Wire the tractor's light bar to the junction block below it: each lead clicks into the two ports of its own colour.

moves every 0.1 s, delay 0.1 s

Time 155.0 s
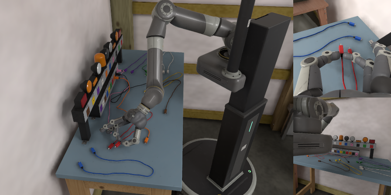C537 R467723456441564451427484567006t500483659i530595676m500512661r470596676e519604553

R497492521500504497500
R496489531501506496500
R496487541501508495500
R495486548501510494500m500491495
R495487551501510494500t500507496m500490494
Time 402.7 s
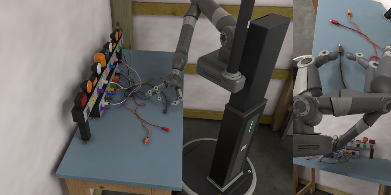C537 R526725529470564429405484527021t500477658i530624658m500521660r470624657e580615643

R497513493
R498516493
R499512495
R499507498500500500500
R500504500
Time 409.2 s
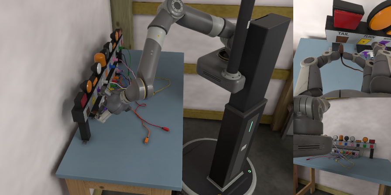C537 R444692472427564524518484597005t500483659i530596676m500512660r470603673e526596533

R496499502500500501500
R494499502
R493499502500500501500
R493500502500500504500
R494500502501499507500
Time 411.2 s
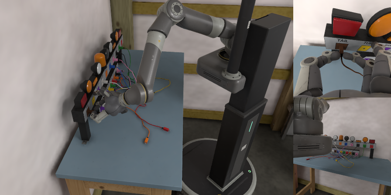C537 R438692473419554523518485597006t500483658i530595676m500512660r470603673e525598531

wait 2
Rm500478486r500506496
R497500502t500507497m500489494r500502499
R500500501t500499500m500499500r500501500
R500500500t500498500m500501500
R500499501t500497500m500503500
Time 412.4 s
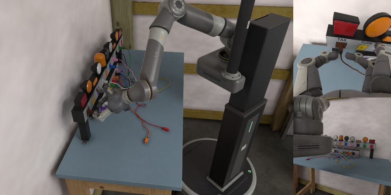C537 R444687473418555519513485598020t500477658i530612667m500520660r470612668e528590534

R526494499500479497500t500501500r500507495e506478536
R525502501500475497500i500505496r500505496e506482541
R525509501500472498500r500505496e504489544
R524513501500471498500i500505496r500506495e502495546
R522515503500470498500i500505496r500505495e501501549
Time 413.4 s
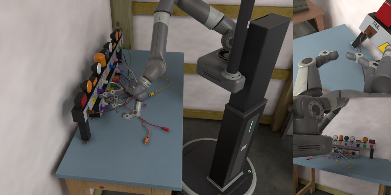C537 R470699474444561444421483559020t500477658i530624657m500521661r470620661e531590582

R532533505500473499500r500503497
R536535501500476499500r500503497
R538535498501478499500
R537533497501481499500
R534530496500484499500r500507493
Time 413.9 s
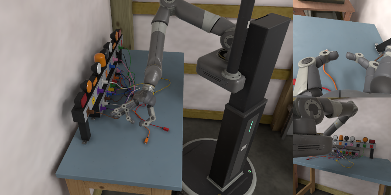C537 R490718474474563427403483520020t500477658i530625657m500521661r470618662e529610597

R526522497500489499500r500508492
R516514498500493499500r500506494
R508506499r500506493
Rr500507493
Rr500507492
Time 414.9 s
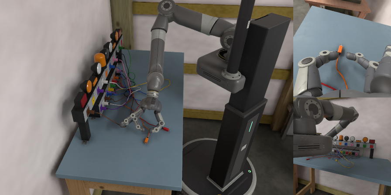C537 R498726473484565426402484508020t500477658i530625657m500521661r470626655e526615596

R500514490507503499500r500506491
R501516491507503498500r500505492
R501512494r500505492
R501508498r500503494
Rr500503494
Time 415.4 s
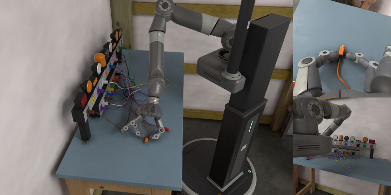C537 R498733469482571432402485510020t500477658i530625657m500521661r470632649e522611582

R501501500r500502496
Rr500501496
Rt500499500r500501496
Rt500505500m500494500r500496504
Rr500493507
Rr500493507
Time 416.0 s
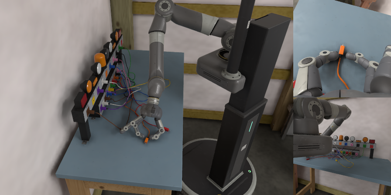C537 R498733469482571432402485510016t500479658i530625657m500519661r470631650e522611582

Rt500504500m500494500r500495505
Rt500503500m500494500
Rt500499500m500498500
Rt500503498i500498501m500494497r500497503
Rt500507496i500494505m500488493r500494506
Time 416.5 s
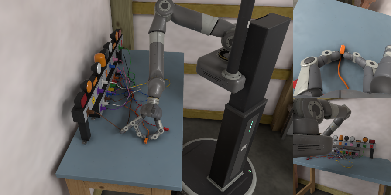C537 R498733469482571432402484510008t500482659i530625657m500513661r470626655e522611582

Rt500511494i500493506m500483490r500490509
Ri500492506m500484490
R501500500500501499500i500492506
R502497500i500492506m500484491r500490508
R502492499499503499500t500511494i500492505r500490508
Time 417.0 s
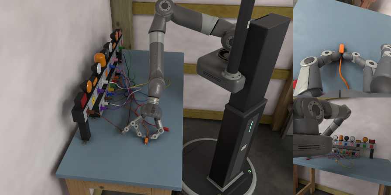C537 R498732469481572433402484510005t500483659i530614665m500512660r470623659e522609581

R501484499499506498500i500492505
R502480500500507498500i500492505r500492506
R501483500500507500500i500492505r500492506
R500489499500505500500i500492505r500492505
R500495500t500510495i500493504m500486492r500492505
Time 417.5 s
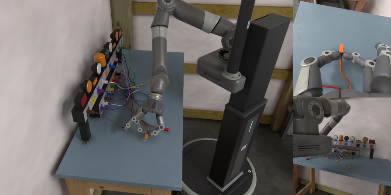C537 R498724469475572435403485521005t500483659i530603673m500512661r470612668e525600579

R500498500t500508495i500495502m500488493
Rt500506496m500491495r500494504
Rr500494503
R499498501500501500500i500498501
R496492503499502500500t500507496m500489494r500498501
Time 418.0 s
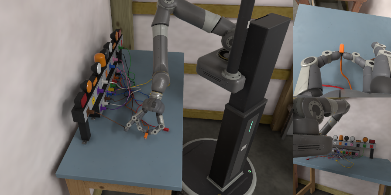C537 R498723469474572435404485522005t500483659i530596676m500512661r470604672e525599579

R492483507499503499500t500508495m500488493r500496502
R485470513499504499500t500507496m500490495r500495502
R480461518499506500500t500506496m500491495r500496502
R479458521499507500500r500497501
R479458523499508499500r500497501
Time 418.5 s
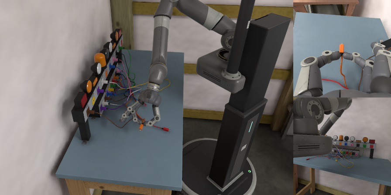C537 R490709476469571437406486531005t500483659i530594677m500512661r470598675e535586585

R478459525498509499500t500507496m500489494
R478461528497510500500t500508495m500488493
R479465533497511501500t500509495m500486492
R482470537496514501500t500510494m500485491
R485478542496517502500t500511494m500483490
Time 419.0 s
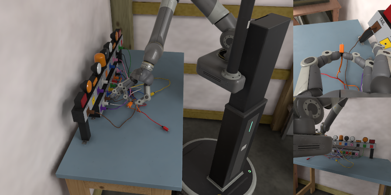C537 R478687492457568441414488549005t500483659i530594677m500512661r470595676e551572594

R488487547496520503500
R492496550495522504500
R494503552496524504500t500511493
R494507553498526503500
R492508551499528502500
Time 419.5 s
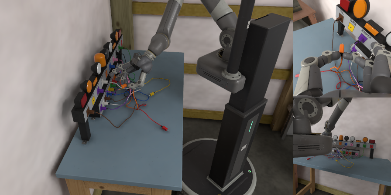C537 R472683520432561460442489581005t500483659i530594677m500512661r470595676e561571605

R489509550500529499500
R485510550501529496500
R482510547501528493500e490490474
R479510542501527492500e486493474
R477512532500523493500e481500477
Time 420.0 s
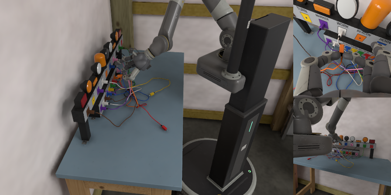C537 R464688548425566499491491599005t500483659i530594677m500512661r470595676e558568597

R477512521499518496500e480506483
R482509510499511498500
R489505502500506500500
R495502500r500499500
R499500500500501500500t500508495i500499500m500488493r500499501
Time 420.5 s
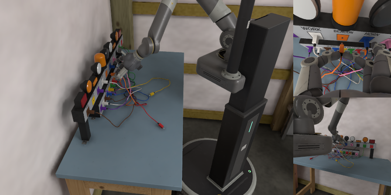C537 R455693557430570515515493599005t500483659i530594677m500512661r470595676e550571592

R500500500t500506496m500491495
hold
Ri500501500
hold
hold
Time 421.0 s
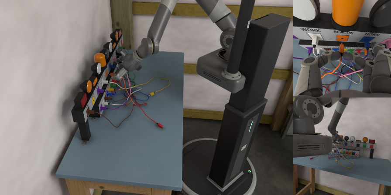C537 R455693557430570516515493599005t500483659i530594677m500512661r470594677e550571592

hold
R497500501504500504500t500507496i500500499m500490494r500501499
R494500501508500507500t500508495m500488493
R491501500507500506500m500487493
R491500501505500504500i500501500m500488493
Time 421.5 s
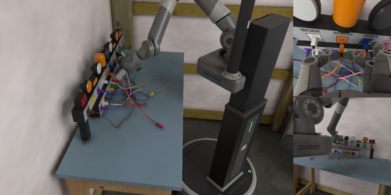C537 R453693557426564520516487598005t500483659i530594676m500512661r470595676e547574590

R493500502503500502500
R494500502
R492500501
R490500502t500509495m500486492
R490500502500501500500t500511494m500484491
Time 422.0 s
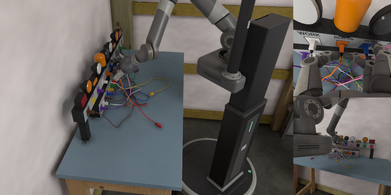C537 R449693558425562523516484597005t500483659i530595676m500512661r470595676e544576590

R491500502t500512493m500482489
Rt500513492m500480487
Rt500514491m500478486
Rt500515491m500477485
hold
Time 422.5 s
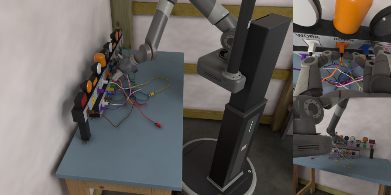C537 R448693558425562524518484597005t500483659i530596676m500512661r470596676e544576589

hold
hold
R496499501
R500499501t500509494i500506497m500485490r500508496
R500499500t500500498i500513493m500499496r500517491
R501498500t500494500i500525484m500508499r500526483
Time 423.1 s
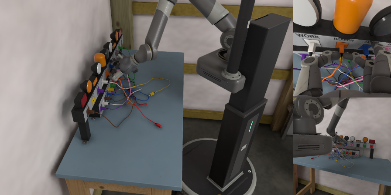C537 R449693558425561524517484597005t500483659i530600674m500512660r470602673e544576589

R504495500t500493500m500509499r500521485
R510490499500499500500t500493500i500516489m500510501r500514489
R517484499500495500500t500497500i500509493m500504501
R523481502500491500500e530479511
R526486513500488499500i500502498e536480519
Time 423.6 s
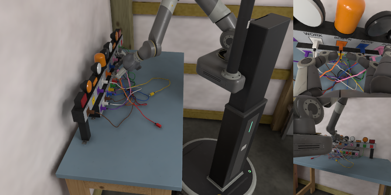C537 R455687558423561518510484598021t500477658i530623658m500521660r470624657e553568591

R527494523500486499500e539484524
R527500529499486499500e538491530
R527504531499487499500
R528506531500487500500
R529509530500487500500
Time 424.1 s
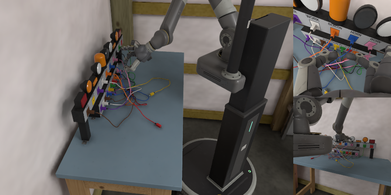C537 R470686572422562499485484598021t500477658i530624657m500521660r470624657e573565607

R530511529499487500500
R532518526499486500500
R535527521500485500500
R535533510500485500500
R534537499499485499500
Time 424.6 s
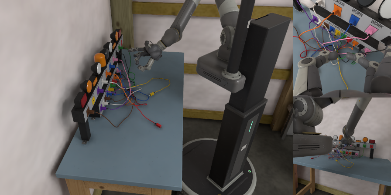C537 R489698584425563478459483590021t500477658i530624657m500521660r470624657e596581633

R533539490499487499500
R532538483500489500500
R531536478500490500500
R530535476500491499500
R525528479500493499500
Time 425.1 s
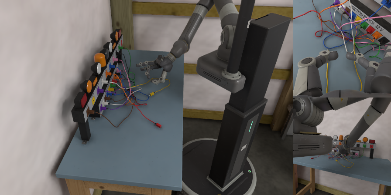C537 R507719574432563462441484579021t500477658i530624657m500521660r470624657e604604645

R517519485500495499500
R510510492500497499500
hold
R501501500
hold
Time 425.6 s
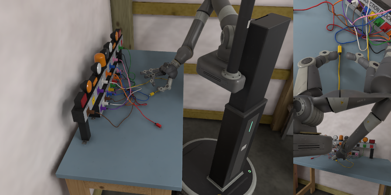C537 R512725570434563459437484576021t500477658i530624657m500521660r470624657e604609647

R499500500t500502500m500498500
R498503499t500502499m500497499
R496507497500500499500t500501500m500499500
R494512495t500501499m500498499
R493516494t500501500m500499500
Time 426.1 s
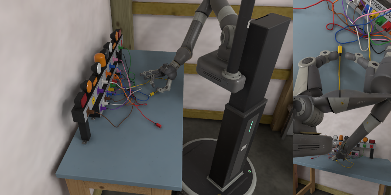C537 R510728568435564459437485576017t500478658i530624657m500519660r470624657e599611647

R495515496t500501499m500498499
R498510498t500501500m500500501
R499504500
Rm500501501
R500500500
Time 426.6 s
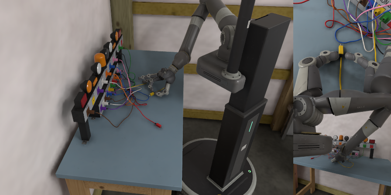C537 R509733567435564459437485576016t500479658i530624657m500518660r470624657e595616648

hold
Rt500502501m500498500
Rt500505500m500495500
hold
Rt500505500m500495500
Rt500504500m500495500
Rt500500499m500498499
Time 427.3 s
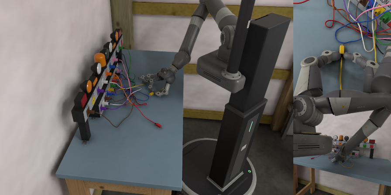C537 R509733567435564459437484576006t500484658i530624657m500514661r470624657e595615648

Rt500502498i500497503m500493497r500497503
R500498500t500504497i500494505m500492495r500494505
R500494500500501500500i500493506m500492496r500493506
R500487500500503500500i500492506m500491495r500492506
R500480499500506500500t500506497i500492506r500492506
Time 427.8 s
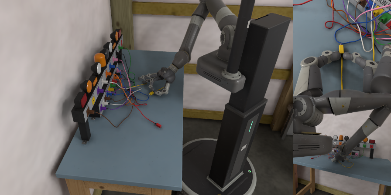C537 R509730567434564460439485577006t500483658i530618663m500512660r470618663e595612647

R499481500500507500500i500492506m500490495r500492506
R500486500500506500500t500507496i500492505m500489494r500492505
R500492500500504500500i500494504m500488494r500493504
R500497500t500508495i500495503m500488493r500495503
Ri500494503m500487492r500495503
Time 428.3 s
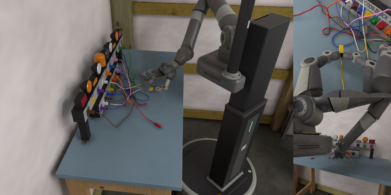C537 R509723567431564467446485583006t500483658i530607670m500512661r470607670e594605644

Rt500509495i500494503m500486492r500495503
Ri500494503r500494503
R498496502500501500500t500510494i500495503m500485491r500494503
R495492505499502501500
R489484510498503501500i500495502m500484491r500496502
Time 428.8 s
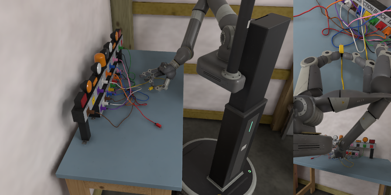C537 R507721568430563467447485584006t500483659i530599674m500512661r470599674e595604644

R483476515498504501500i500496502r500496502
R477468517497506502500
R473463517497508502500
R470461515497509502500
R467462510497509502500
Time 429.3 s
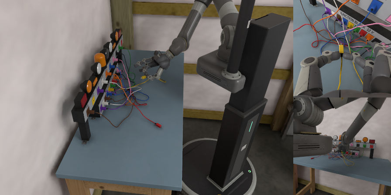C537 R494703577425560473459488590005t500483659i530596676m500512661r470596676e599591639

R464463503498510501500
R463465495499511500500
R464469484500512498500
R466474476500513497500
R470479471501512497500
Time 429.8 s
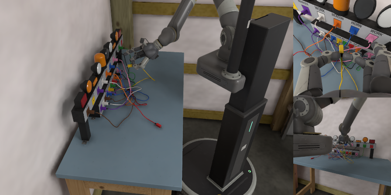C537 R474685572422562488479492597005t500483659i530596676m500512661r470596676e582569618

R475483468501511497500e466473447
R478485465501510497500e471484458
R482490462501509496500e473492466
R484493460501509496500e473494463
R485495457501508496500e473495459
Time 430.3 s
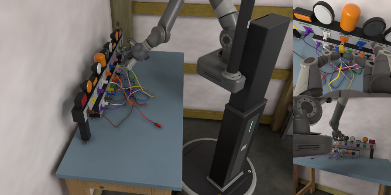C537 R462678553425567503497491600005t500483659i530596676m500512661r470596676e566561595

R487497453500508496500
R490500450500507497500
R491503449501506498500
R492506448501505499500
R494509448501503501500e468519470
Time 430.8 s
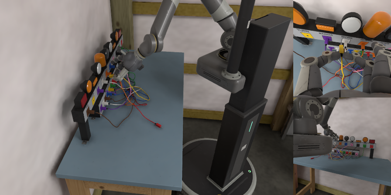C537 R456679525430570513509490599005t500483659i530596676m500512661r470596676e550564573

R494512449501502502500e468523470
R494515450501501503500e471524466
R492516454501501504500e474525466
R490516460501502504500e476526467
R488515471500503503500e481524472
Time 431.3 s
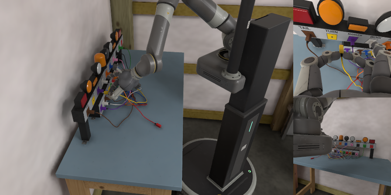C537 R452687498427566517513489598005t500483659i530595676m500512661r470596676e534578555

R487513482500504503500e486521479
R488509491499504502500
R491506498499504501500
R495502501
R498500500
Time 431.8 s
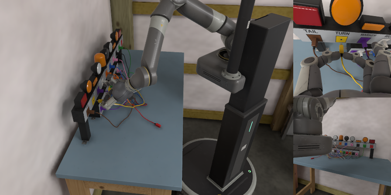C537 R446692493426564522520489597005t500483659i530595676m500512661r470596676e529585548

hold
hold
R498500501501500499500
R496500501502500499500
R494500502503500499500
R493500502503499500500
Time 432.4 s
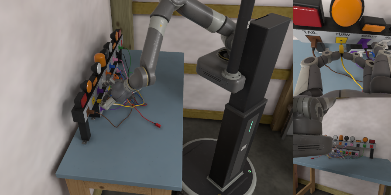C537 R445692494427564523520487597005t500483659i530595676m500512661r470596676e529586547

R493500502503499503500
R494500501503499506500
R496500500502498508500
R497499500501498508500
R497499501
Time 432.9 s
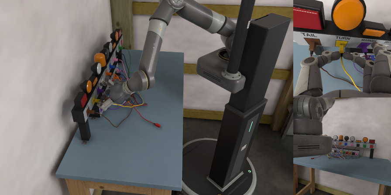C537 R442692494421557525520485597005t500483659i530595676m500512661r470598675e528588544

hold
hold
R496500501t500513493m500481488
R495500502t500514491i500499500m500478486r500497501
R492500503t500515491
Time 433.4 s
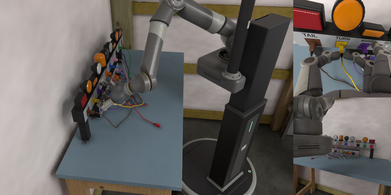C537 R442692494420555525519485597005t500483658i530595676m500512661r470598675e528588544

R490500504
R490501504m500477485
R490501503
hold
hold
